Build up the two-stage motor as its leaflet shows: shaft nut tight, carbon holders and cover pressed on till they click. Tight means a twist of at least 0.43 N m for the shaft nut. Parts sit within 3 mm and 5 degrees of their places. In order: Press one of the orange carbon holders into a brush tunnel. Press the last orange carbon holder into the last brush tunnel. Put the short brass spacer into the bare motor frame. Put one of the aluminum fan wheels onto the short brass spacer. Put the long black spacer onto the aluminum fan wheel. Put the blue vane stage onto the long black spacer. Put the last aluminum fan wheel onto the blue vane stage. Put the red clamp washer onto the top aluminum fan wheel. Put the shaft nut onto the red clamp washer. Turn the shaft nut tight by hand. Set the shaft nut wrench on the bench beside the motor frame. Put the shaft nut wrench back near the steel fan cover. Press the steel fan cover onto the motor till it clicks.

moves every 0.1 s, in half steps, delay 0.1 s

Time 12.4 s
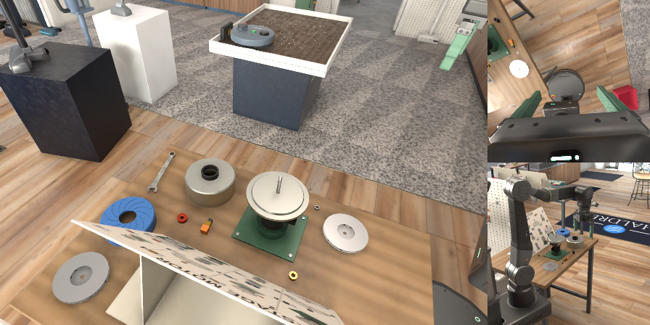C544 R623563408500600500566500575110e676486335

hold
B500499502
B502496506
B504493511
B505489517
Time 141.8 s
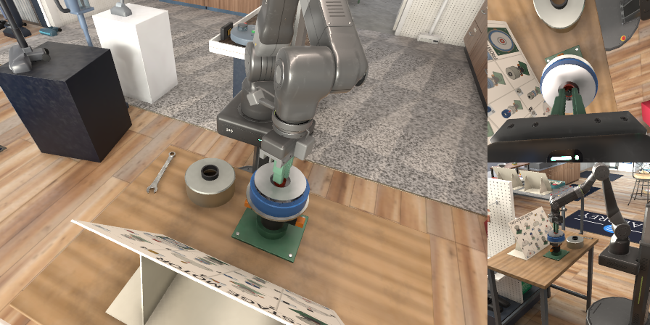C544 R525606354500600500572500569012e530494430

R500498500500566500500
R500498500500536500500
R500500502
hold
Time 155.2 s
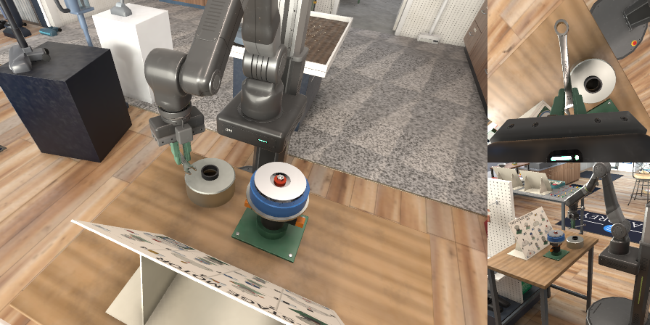C544 R471618380500600500580500560014e509494433

R590438441500420498500
R591446435500420500500
R590454427500422500500
R590462423500422498500
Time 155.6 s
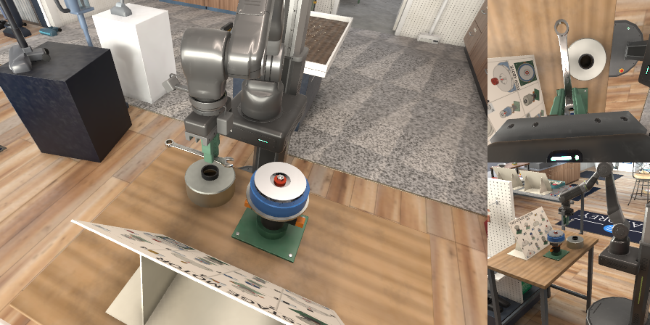C544 R490605367500600500533500594014e518492437

R586474422500424498500
R573498433500432498500
R555522449500444500500
R529528473498468500500
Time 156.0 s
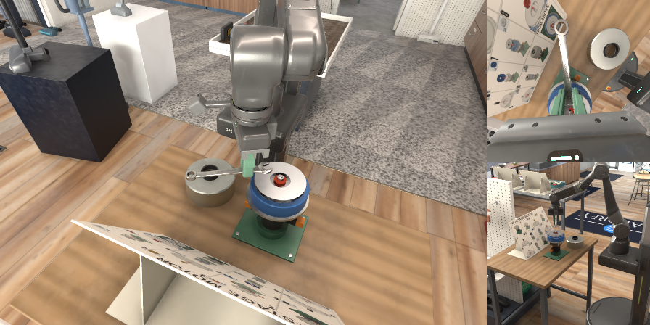C544 R509599351500600501478499597014e524494429

R509522493498488500500
R498514504
R498508504
hold
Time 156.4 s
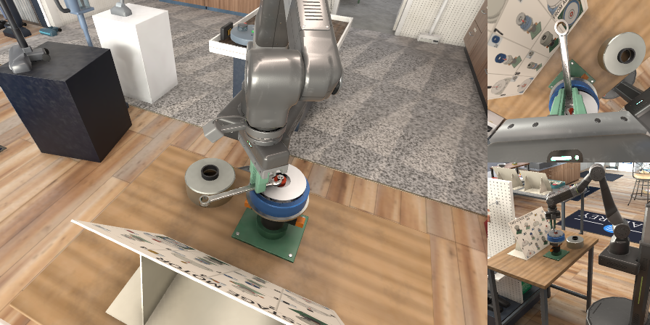C544 R513605347500600500463500593014e526497424

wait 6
R500498502
hold
R498498504
hold
hold
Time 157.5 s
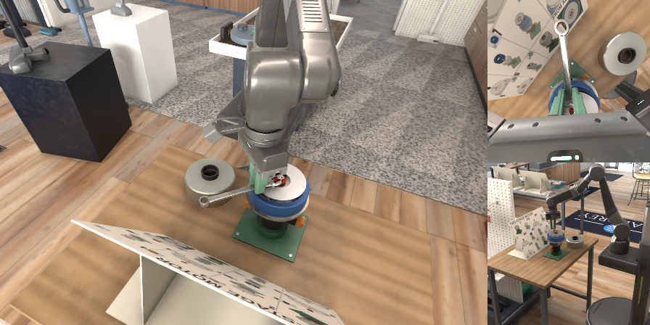C544 R512605347500600500463500593014e525497424

R500498502
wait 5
R522488496500496500500
R551476489498492502500
R584464480497486506500
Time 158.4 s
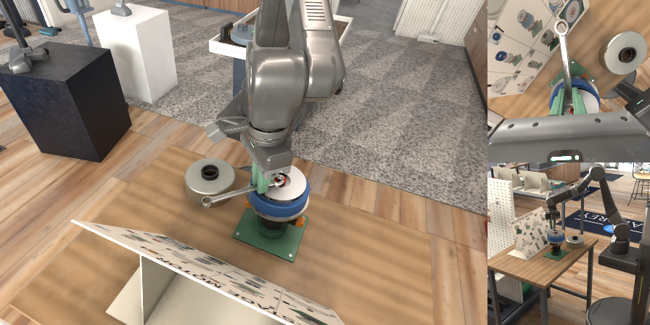C544 R515604346500600500461500592014e526497424

R605460477495480508500
R617476478495476508500
R618502484495474508500
R607542493495476508500
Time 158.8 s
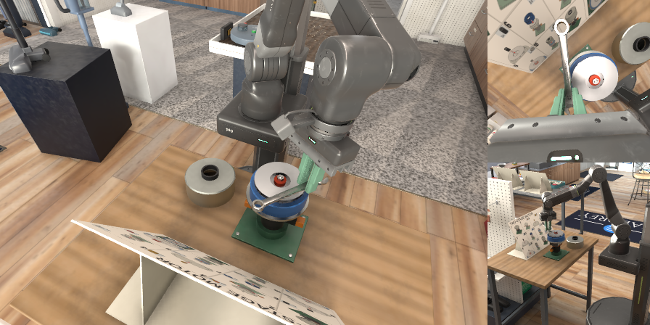C544 R538598341494600497448500585014e535497426

R588576503493476505500
R567600513493476505500
R551612517493476505500
R540618520493476505500
